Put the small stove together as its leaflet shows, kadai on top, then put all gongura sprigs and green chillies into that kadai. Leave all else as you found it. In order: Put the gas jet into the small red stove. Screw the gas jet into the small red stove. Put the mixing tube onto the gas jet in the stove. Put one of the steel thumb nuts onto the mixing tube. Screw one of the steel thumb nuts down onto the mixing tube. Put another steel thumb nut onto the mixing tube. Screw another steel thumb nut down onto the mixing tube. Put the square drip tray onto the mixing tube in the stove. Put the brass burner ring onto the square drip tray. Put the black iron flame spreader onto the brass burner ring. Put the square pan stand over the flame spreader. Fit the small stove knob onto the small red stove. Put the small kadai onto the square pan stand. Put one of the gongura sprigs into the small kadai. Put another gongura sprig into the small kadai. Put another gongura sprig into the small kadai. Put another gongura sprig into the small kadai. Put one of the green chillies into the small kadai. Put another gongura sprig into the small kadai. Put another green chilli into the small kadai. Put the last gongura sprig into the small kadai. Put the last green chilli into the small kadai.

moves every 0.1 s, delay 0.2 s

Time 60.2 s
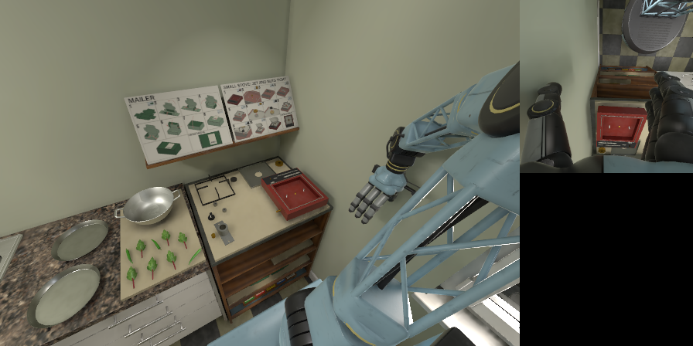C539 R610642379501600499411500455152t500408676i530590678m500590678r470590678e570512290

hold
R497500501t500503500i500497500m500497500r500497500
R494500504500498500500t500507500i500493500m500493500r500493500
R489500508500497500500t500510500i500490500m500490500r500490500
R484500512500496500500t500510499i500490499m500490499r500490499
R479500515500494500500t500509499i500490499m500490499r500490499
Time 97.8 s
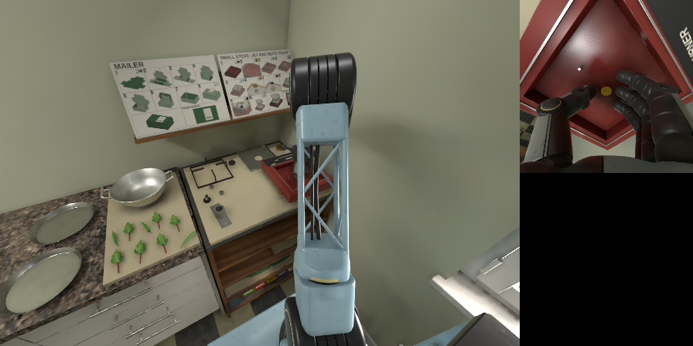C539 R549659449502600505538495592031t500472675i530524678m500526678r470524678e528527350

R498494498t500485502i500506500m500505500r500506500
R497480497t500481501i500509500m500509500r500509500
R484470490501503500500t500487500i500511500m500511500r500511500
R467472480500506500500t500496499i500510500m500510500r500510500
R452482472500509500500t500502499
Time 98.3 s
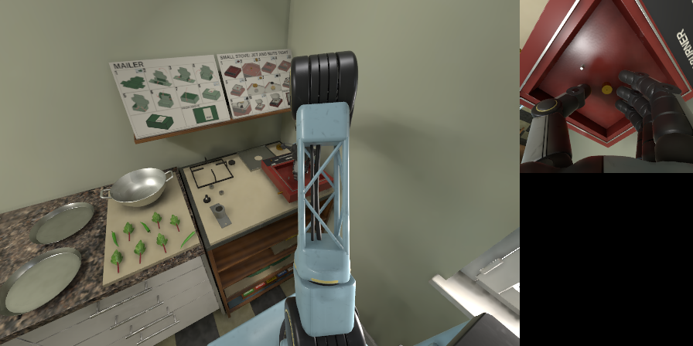C539 R548655449502600505538495592049t500458677i530530678m500530678r470530678e528526348

R445493468500510500500t500504499
R444498467499510500500
R443500467499510500500t500502500
R443500467499510501500
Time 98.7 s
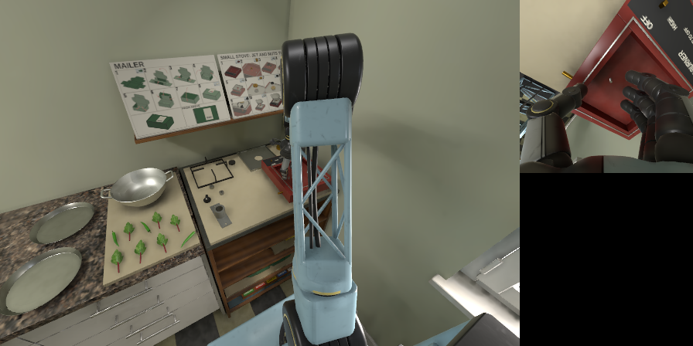C539 R531647438503600505548494587061t500455676i530540678m500540678r470540678e521519336

R443500466500510501500
R444500467500510500500
R444501467499510500500
R443500467499510500500
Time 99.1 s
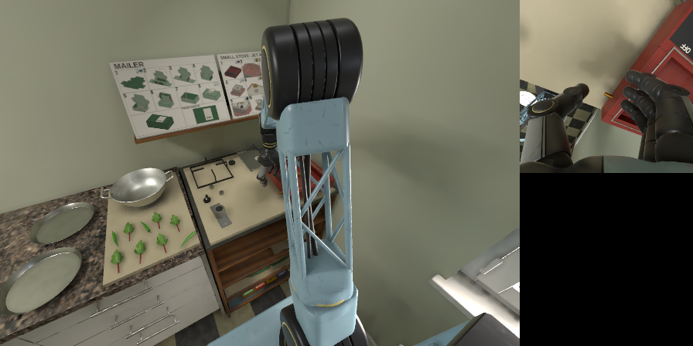C539 R507647424503600505561494579060t500457676i530540678m500540678r470540678e514515324

R444500467499510501500
R443500466499510501500
R444500467499510501500
R444503467500510500500
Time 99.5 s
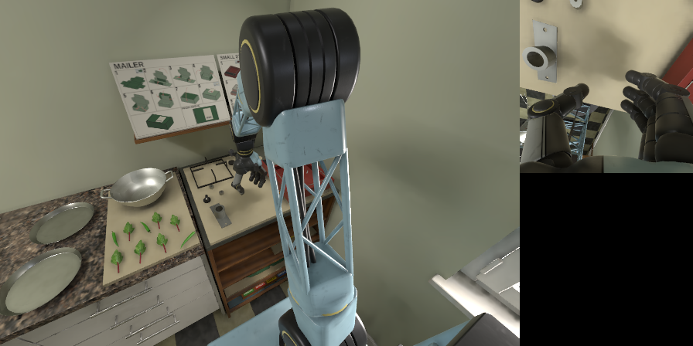C539 R483647410504600504572494569060t500457676i530540678m500540678r470540678e508513316

R446507468500510500500
R458515475500507500500
R476524487499504501500
R492522495499502501500
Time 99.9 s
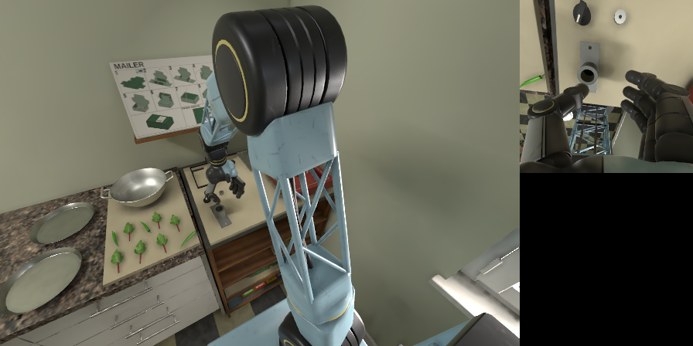C539 R460649396505600504581494558060t500457676i530540678m500540678r470540678e502513311

R498511500
R500502500
hold
hold
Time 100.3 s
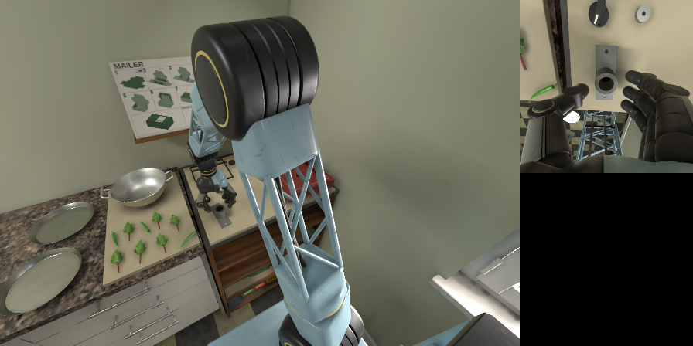C539 R454656392505600503584494554060t500457676i530540678m500540678r470540678e497515313

hold
R501509500
R501518501
R501520501
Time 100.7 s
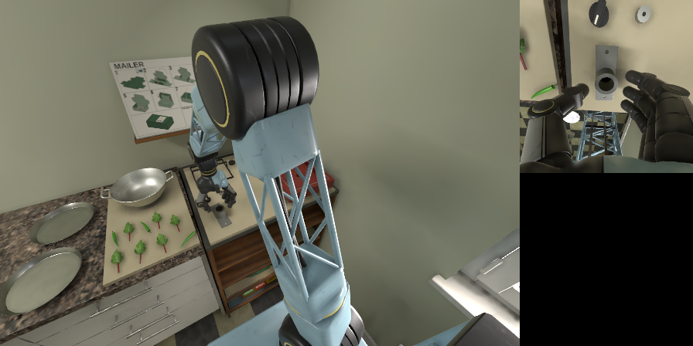C539 R454656392505600503584495554060t500457676i530540678m500540678r470540678e497515313

R501516500
R501513500
R500512500
R500508500
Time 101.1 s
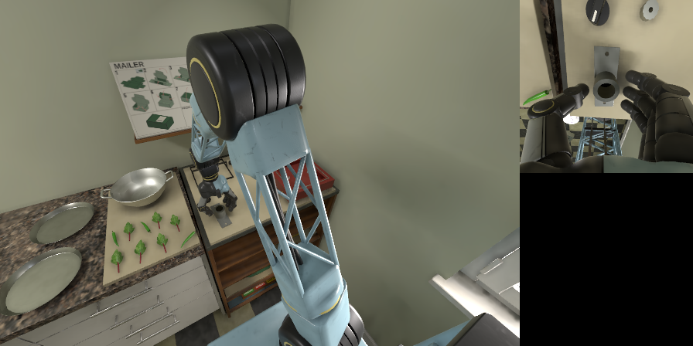C539 R454663393505600503584495554060t500457676i530540678m500540678r470540678e494517317

R500502500
hold
Rt500502500i500499500m500498500r500498500
Rt500505500i500495500m500495500r500495500
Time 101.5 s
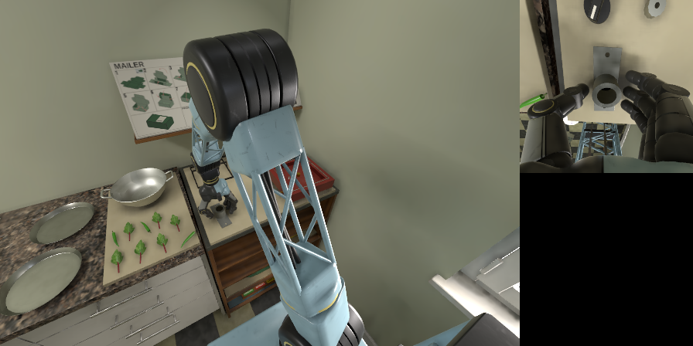C539 R454667393505600503584495554060t500457676i530540678m500540678r470540678e493518318

Rt500508500i500492500m500492500r500492500
Rt500511500i500490500m500490500r500490500
Rt500511500i500490500m500490500r500490500
Rt500502500i500501500m500499500r500500499
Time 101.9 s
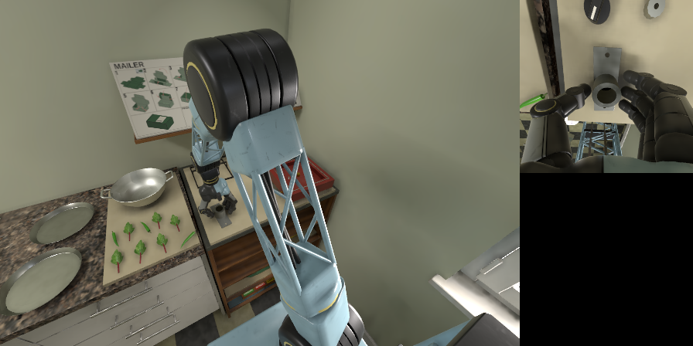C539 R454667393504600503584495554051t500461676i530536678m500536678r470536678e493518318

Rt500505498i500501499m500497498r500501499
Rt500509497i500499499m500494498r500499499
hold
Rt500510497i500496499m500490498r500495499
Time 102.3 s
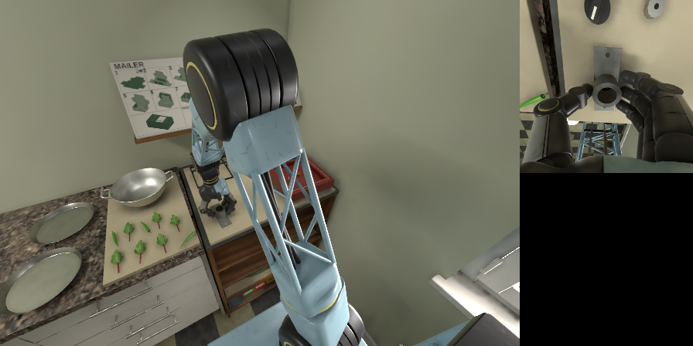C539 R454667393505600503584495554044t500466676i530531677m500534678r470530677e493518318

Ri500496500r500496500
Rt500510498m500489498
hold
R501499501m500488498r500499500
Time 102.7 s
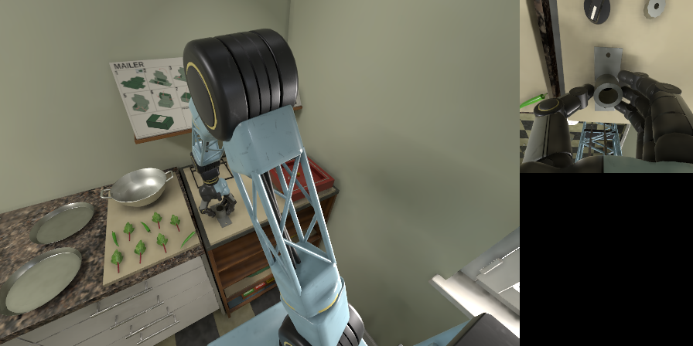C539 R454667393505600503584495554043t500468675i530526677m500534678r470526677e493518318

R506494503500498500500t500510498i500498500m500487498r500498500
R512487507500496500500
R520477511500493500500m500485497
R527470516500490501500
R536464521500487501500
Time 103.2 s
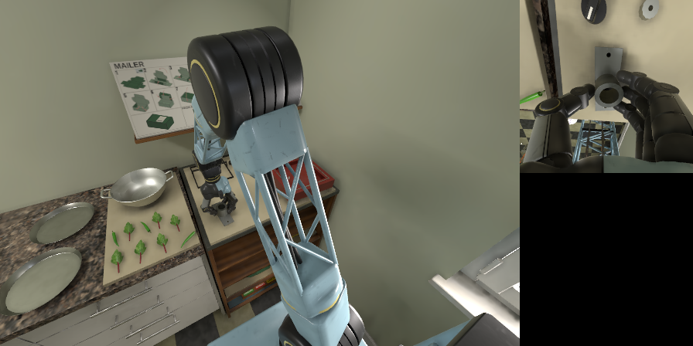C539 R456664394505600503582495557043t500469675i530524677m500535679r470524677e495517318

R544462525500485500500
R549465528500482500500
R552471531500479500500
R556480533500476499500
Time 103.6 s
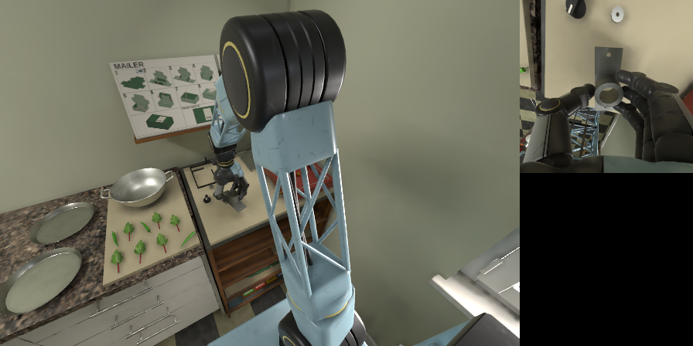C539 R468652401503600504573495568043t500469676i530524677m500535679r470523677e506513314

R557487534500474499500
R558494533500474500500
R559498534501473500500
R559500534502473499500
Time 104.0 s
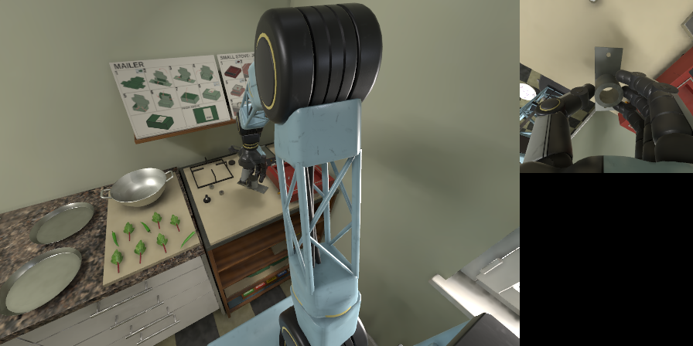C539 R490641414502600505547495588043t500469676i530524677m500535679r470523677e514512317

R558500534502473499500
R558499534502473499500
R559499534501473499500
R556500532502474499500
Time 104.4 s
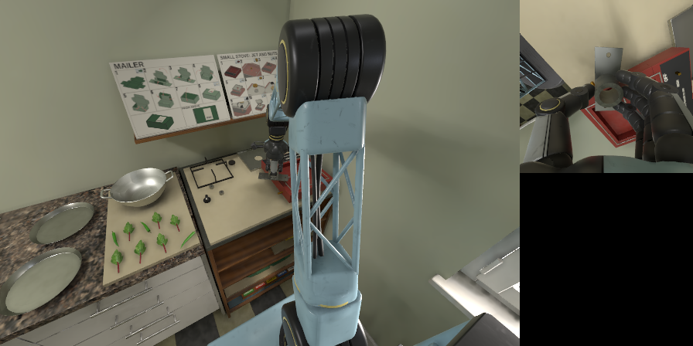C539 R517641430499600506505494600043t500469676i530524677m500535679r470523677e521514326

R550502529502476500500
R539507522502482500500t500510498i500499500m500484496r500499500
R527513516501487499500
R514519509501493499500
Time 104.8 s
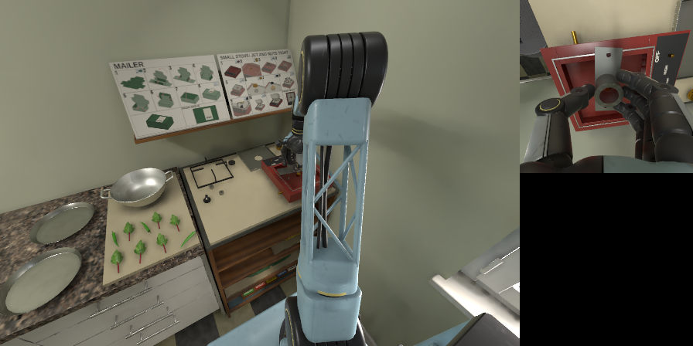C539 R538641443497600507472493596043t500469676i530524677m500535679r470523677e530519337

R506520504501497499500
R502513500501499500500
hold
R500499499
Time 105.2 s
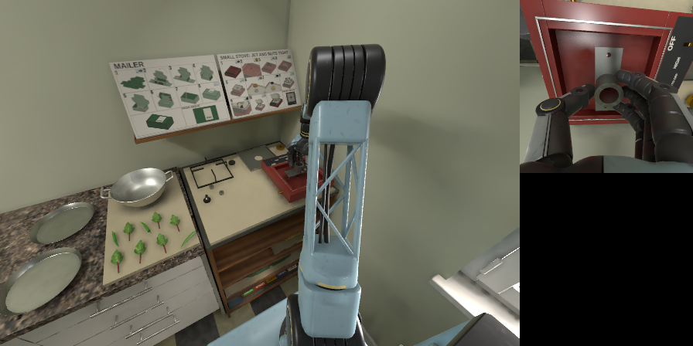C539 R548648449497600507456492590042t500469676i530523677m500535679r470522677e534523344

R500499500
hold
R501501500501501500500
R502502499
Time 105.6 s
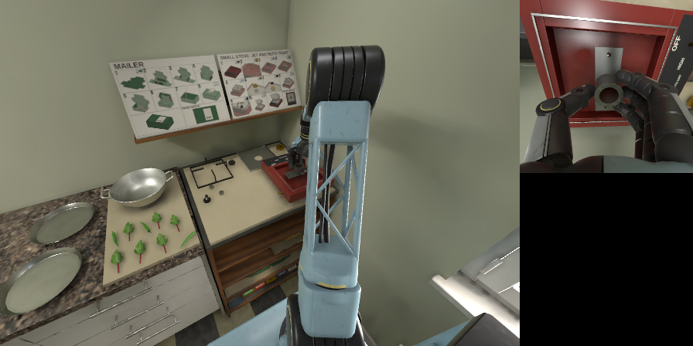C539 R548649449497600507456492589042t500469676i530523677m500535679r470522677e535523344

R501503499501501500500
R500503499
R500503499
R500504500
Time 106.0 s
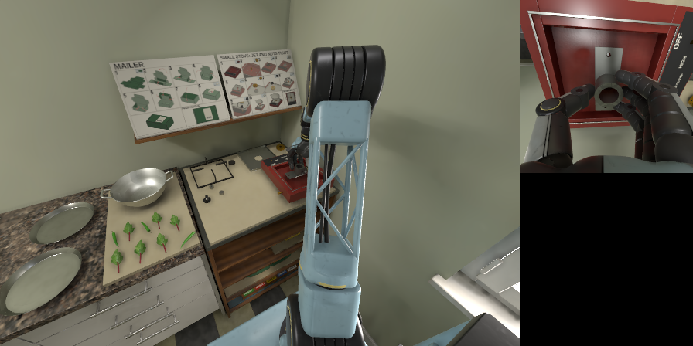C539 R549650449497600509457491590042t500469676i530523677m500535679r470522677e535523344

R500505500
R500505500
R500505500
R500505500
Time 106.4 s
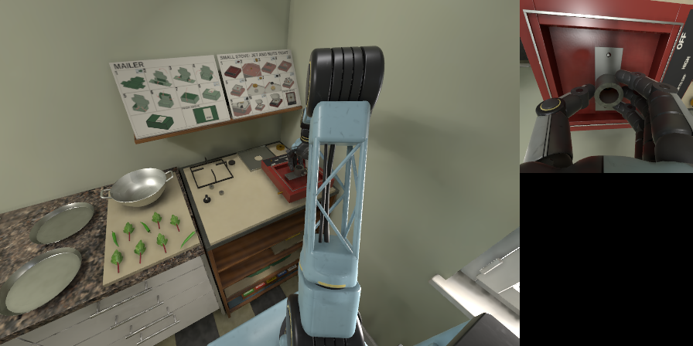C539 R549652449497600509457491590042t500469676i530523677m500535679r470522677e535524345

R500505500
R500505499
hold
hold
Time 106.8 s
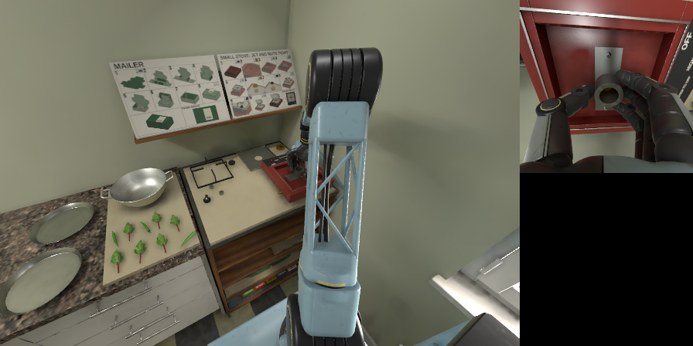C539 R549654449497600509457491590042t500469676i530523677m500535679r470522677e535525346

hold
R500501500t500507498m500487497
Rt500502499m500496499
Rt500499500m500501500
Ri500501500r500501500
Rt500499500i500502500r500502500
Rt500499500m500501500
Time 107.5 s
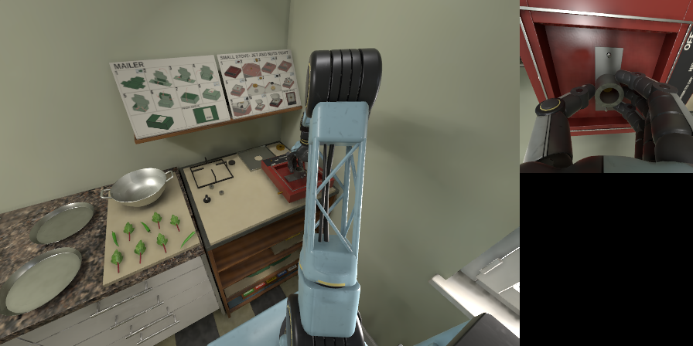C539 R549655449497600509457491590044t500469676i530523677m500536679r470522677e535525346

Rt500497500i500504500m500503500r500504500
Rt500493500i500510501m500506500r500510501
Rt500492500i500512501m500506499r500513501
Ri500510501m500503499
Rt500497500m500499499r500506500
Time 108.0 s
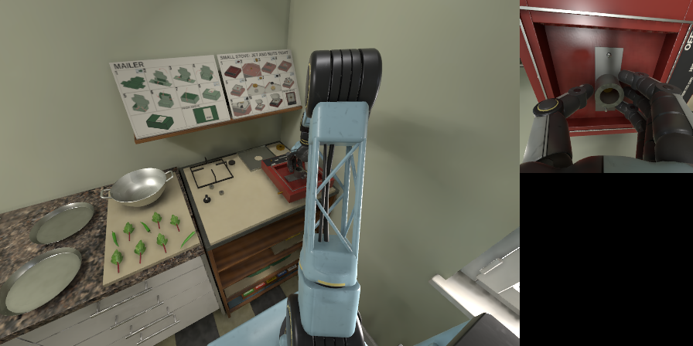C539 R549656448497600509457491590054t500464676i530530677m500541679r470530677e535525346

Rm500497500r500503500
Rm500497500
Ri500501500m500497500
hold
hold
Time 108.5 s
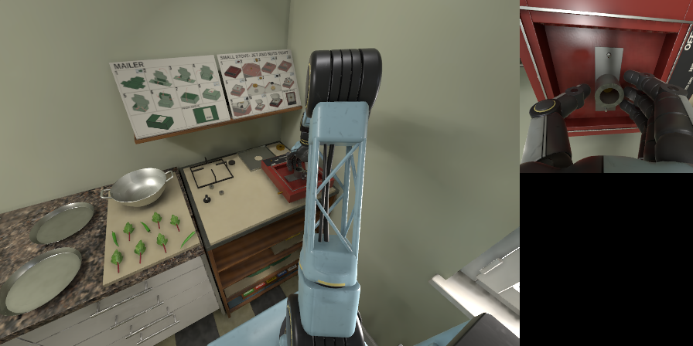C539 R549656449497600509457491590058t500460676i530537678m500541678r470538678e535525346

R500490500
R500480500
R500474500
R500478500
R500487500
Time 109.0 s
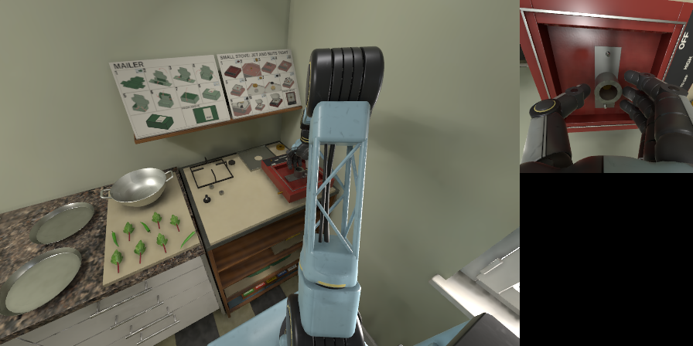C539 R549652449497600509457491590056t500460676i530538678m500539678r470538678e535524344

hold
hold
hold
Rt500497501i500505501m500502501r500505501
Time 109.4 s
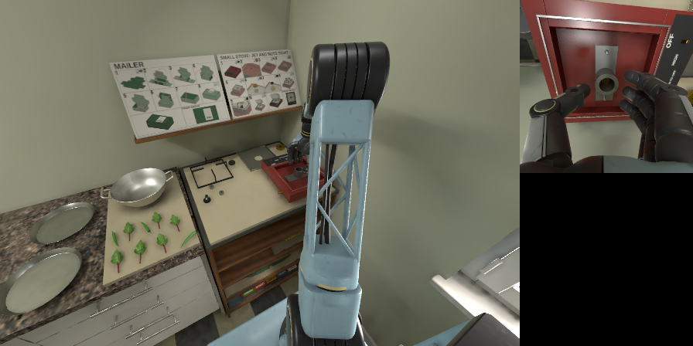C539 R549646449497600509457491590056t500460676i530538678m500539678r470538678e535522342

Rt500485504i500520502m500515503r500523503
Rt500466504i500552498m500533503r500549500
Rt500454500i500570485m500542500r500565488
Rt500462496i500561478m500535496r500552483
Rt500478495i500530485m500520496r500537480
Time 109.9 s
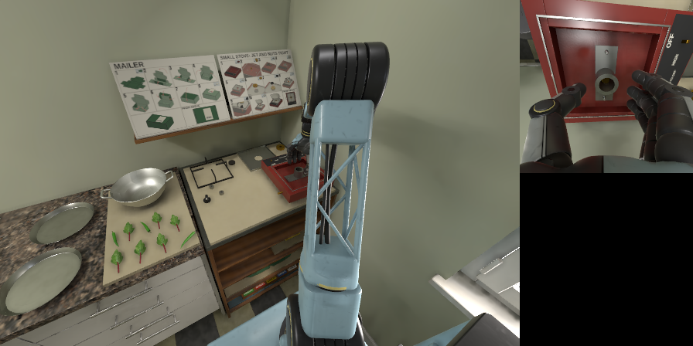C539 R549646449497600509457491590086t500446680i530562681m500555682r470563681e535522342

Rt500490496i500515489
Rr500511491
Rt500497499r500504496
R493499499500498500500t500502500m500497500
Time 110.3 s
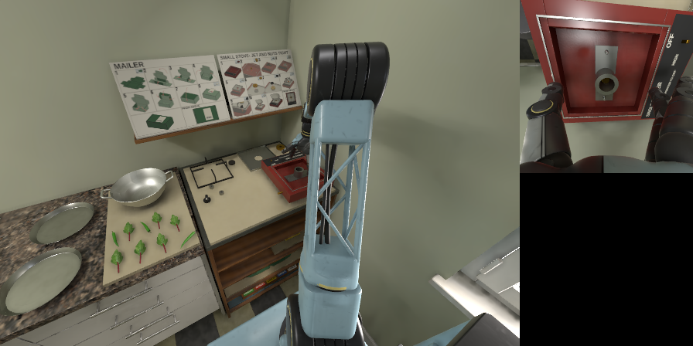C539 R549646449497600509457491590152t500410677i530620661m500590678r470620661e535522342

R480498498499495499500t500507500m500493500
R469497497499492499500t500510500m500491500
R465497497500491499500t500510499m500490499
R466497497500490499500t500509499m500490499
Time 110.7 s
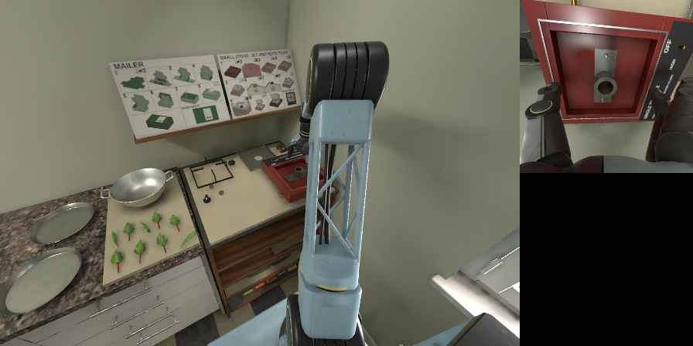C539 R545645448497600508454491588152t500411676i530622659m500586679r470624657e533522342

R466497497500490499500t500508500m500490500
R464499497499490499500t500507500m500490500
R464500497499489498500t500506500m500490500
R465500497500489499500t500507500m500489500
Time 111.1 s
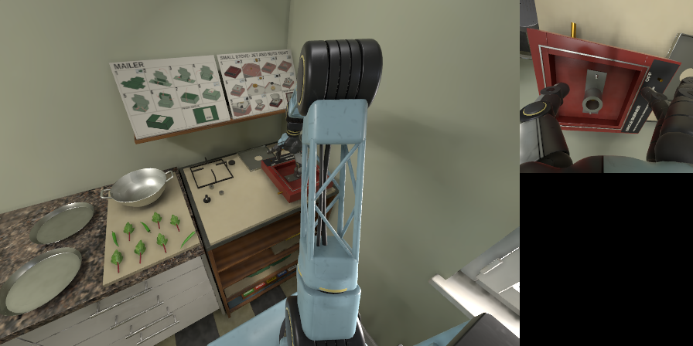C539 R531644447497600508442492581127t500423676i530623659m500573678r470624657e529521340

R465501497500489499500t500507500m500489500
R465501496499488499500t500508500m500489500
R465503497499488499500t500508500m500489500
R465504497499488499500t500509500m500489500
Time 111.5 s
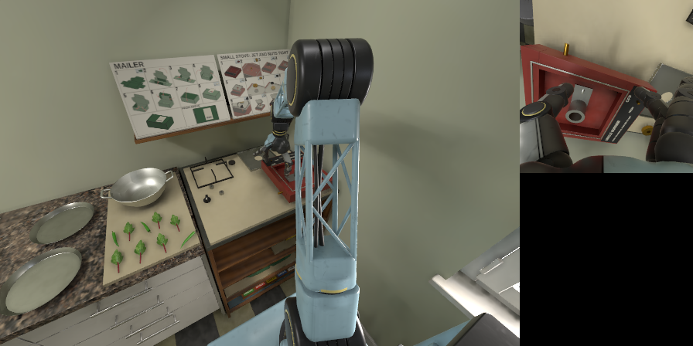C539 R516644446498600507430494571106t500430676i530623659m500560678r470624657e525521339

R466504497500488499500t500509500m500488500
R465504497500487499500t500509500m500488500
R465505497499487499500t500509500m500488500
R466506497499487499500t500509500m500489500
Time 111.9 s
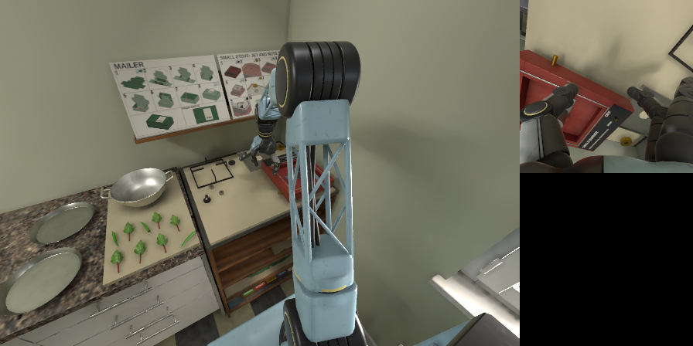C539 R502646444499600505418496557083t500440676i530623659m500546678r470624657e521522340

R465506497499486500500t500509500m500489500
R465506497499486500500t500510500m500495500
R466506497500487499500t500511500m500496500
R466507497500487499500t500512500
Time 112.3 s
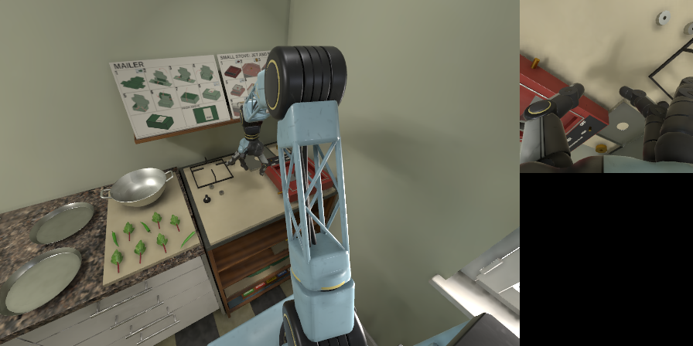C539 R487648443500600504408498540059t500450676i530623659m500532678r470624657e517523343

R466507497499487499500t500512499
R465507497499486499500t500502499m500498499
R465506497499486500500t500504499i500501499m500492498r500498502
R465506496499487500500t500503500i500502498m500500501r500501500
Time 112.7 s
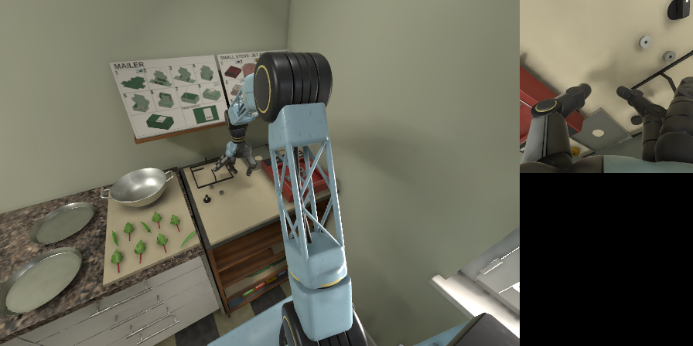C539 R475650442500600503403500524044t500461676i530623659m500529678r470624657e512526346

R466507497499487500500t500505500m500502501
R466507498500487499500t500504500
R466507497500487500500i500502498m500497499r500498501
R466507497499488500500t500502500i500504496m500501500r500499500
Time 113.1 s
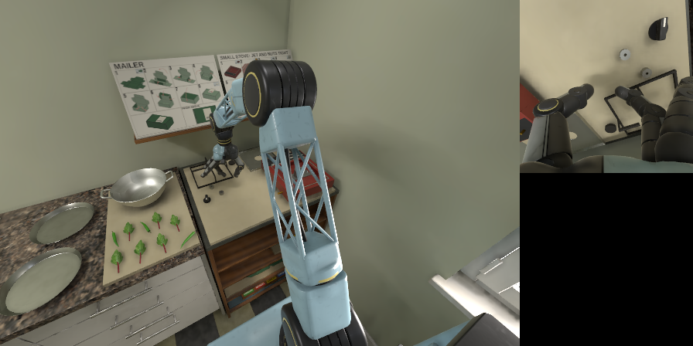C539 R460653440501600502400501504036t500466676i530622660m500525678r470625657e507530350

R467509497499488500500
R467509497499489500500
R469509496500491500500r500501500
R477507498500493500500
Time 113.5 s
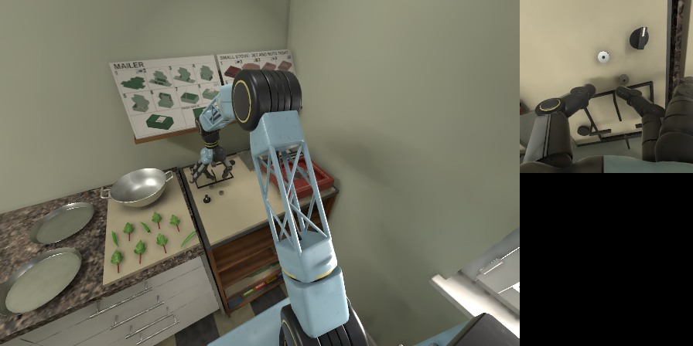C539 R445656439502600500401502486034t500469676i530622660m500526678r470623657e501534354

R489504499
hold
R501499500
hold
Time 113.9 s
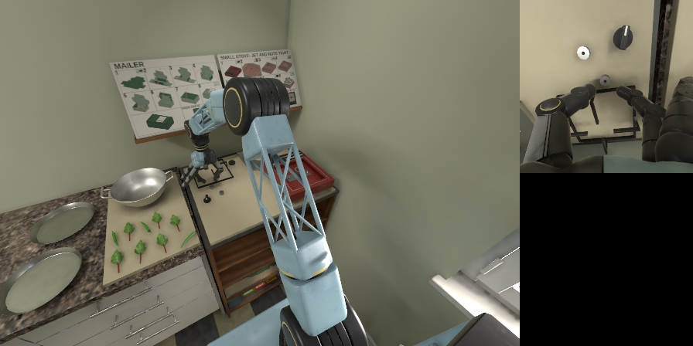C539 R434660438502600500404502473035t500470676i530622660m500528678r470625656e497538356

R500505500
R502514500
R502520500
R501519500
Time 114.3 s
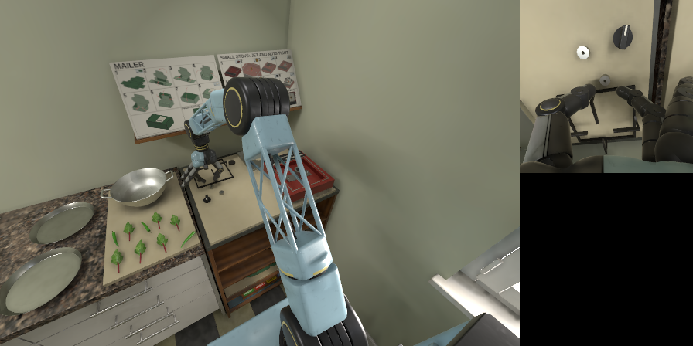C539 R434660438502600500404502473035t500470676i530622660m500528678r470625657e496538357

R501515499
R501513499
R500510499
R500505500
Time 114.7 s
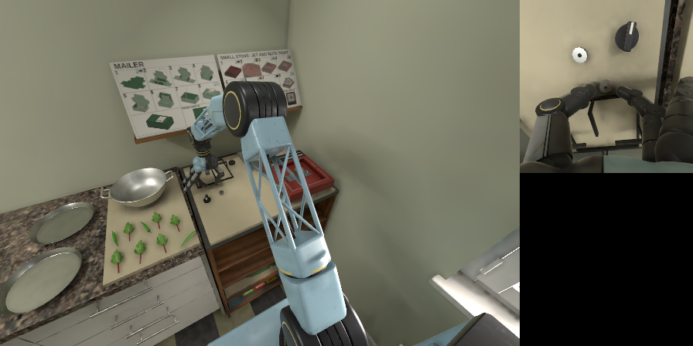C539 R435667438502600500404502474035t500470676i530622660m500528678r470625657e496541359

hold
hold
Rt500503500i500503497m500497500
Rt500506500m500494500
Rt500509500m500491500
